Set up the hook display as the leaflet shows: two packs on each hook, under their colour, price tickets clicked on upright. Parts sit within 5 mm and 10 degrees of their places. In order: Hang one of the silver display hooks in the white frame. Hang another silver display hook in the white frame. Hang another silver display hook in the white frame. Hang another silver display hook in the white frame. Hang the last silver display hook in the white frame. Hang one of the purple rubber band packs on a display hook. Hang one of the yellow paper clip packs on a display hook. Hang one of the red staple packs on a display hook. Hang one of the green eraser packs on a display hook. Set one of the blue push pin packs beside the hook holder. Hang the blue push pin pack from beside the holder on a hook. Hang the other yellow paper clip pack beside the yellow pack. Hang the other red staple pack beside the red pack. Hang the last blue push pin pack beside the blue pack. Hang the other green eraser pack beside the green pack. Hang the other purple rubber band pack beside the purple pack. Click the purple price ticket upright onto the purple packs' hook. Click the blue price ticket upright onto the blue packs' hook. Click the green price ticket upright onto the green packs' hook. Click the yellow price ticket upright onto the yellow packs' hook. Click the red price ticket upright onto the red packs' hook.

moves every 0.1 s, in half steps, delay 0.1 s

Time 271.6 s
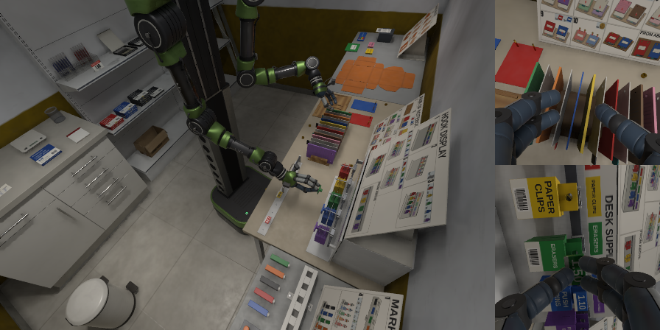C550 R549710383586498450499400501005t500488646i512510647m488510647e431652444 L594695503560577476462500407036t500527645i512474647m488474647e481651527

R524502487497500493500
R532502482495500492500
R529500483
R522500487
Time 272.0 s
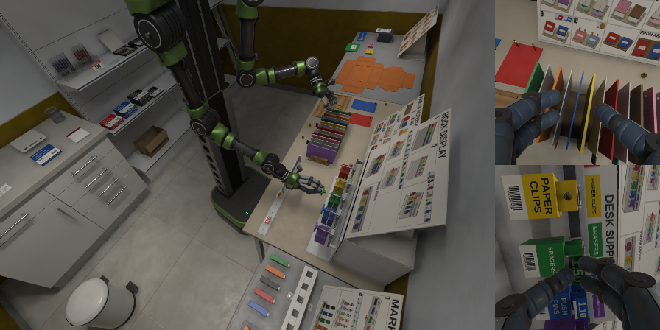C550 R553710381586495450495400503005t500488646i512510647m488510647e436652442 L594695503560577476462500407036t500527645i512474647m488474647e481651527

R517498492
R514498492
R513498494
R511498493
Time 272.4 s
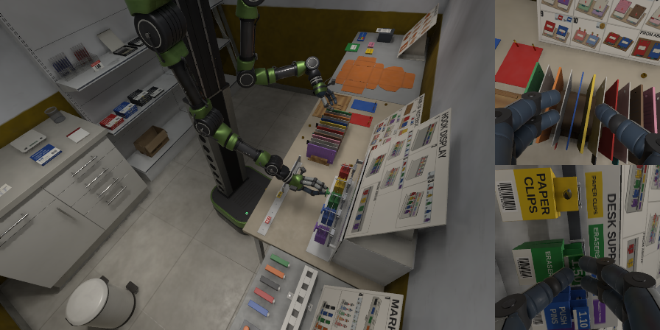C550 R556710379586494450495400503005t500488646i512510647m488510647e440651440 L594695503560577476462500407036t500527645i512474647m488474647e481651527

R510498495
hold
hold
hold
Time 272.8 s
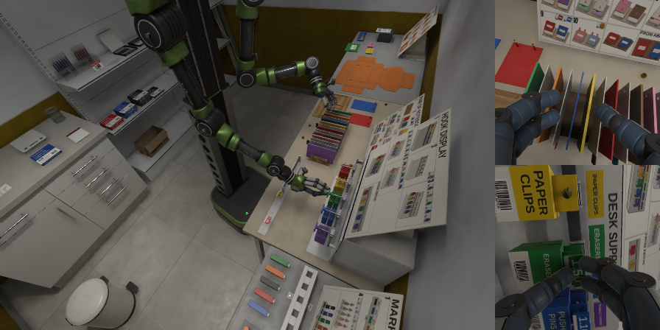C550 R558710378586494450495400503005t500488646i512510647m488510647e442651438 L594695503560577476462500407036t500527645i512474647m488474647e481651527

hold
R505500496
R511498493
R516498489
R522498487
R525498485
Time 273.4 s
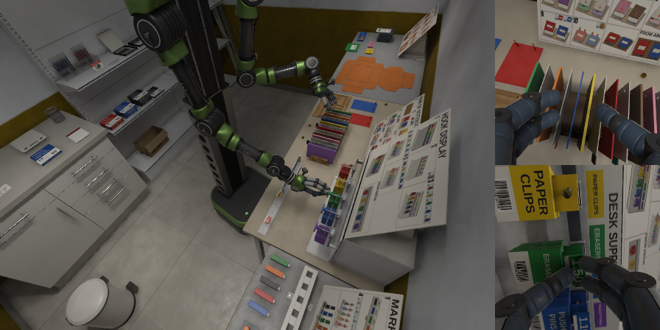C550 R558710378586494450495400503005t500488645i512510647m488510647e443650438 L593695503560576476462500407036t500527645i512474647m488474647e481651527

R525498485
hold
R523496486
R515496490
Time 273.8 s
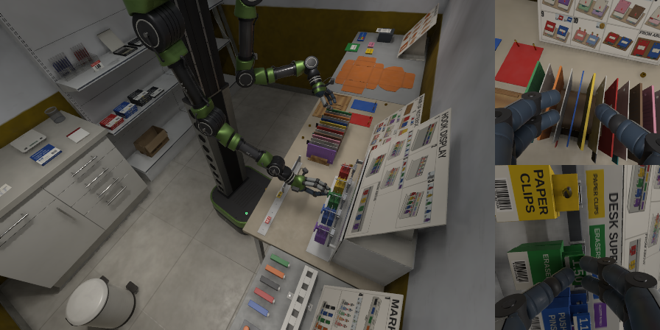C550 R558710378586494450495400503005t500488645i512511647m488511647e444650437 L593694504560576476462500407036t500527645i512474647m488474647e481651527

R509496494
R503498499
R496498502
R495498504
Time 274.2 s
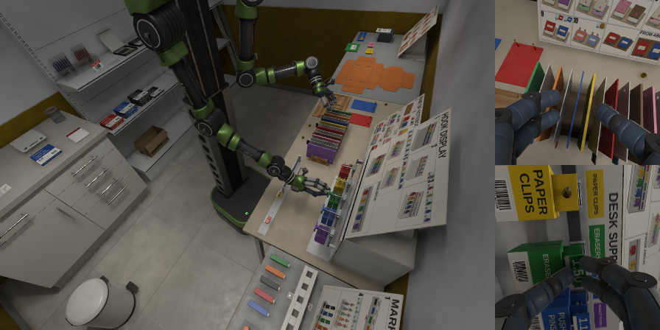C550 R558710378586494450495400503005t500488645i512511647m488511647e443650438 L593695503560576476462500407036t500527645i512474647m488474647e481651527

R493500503
hold
R493500503
hold
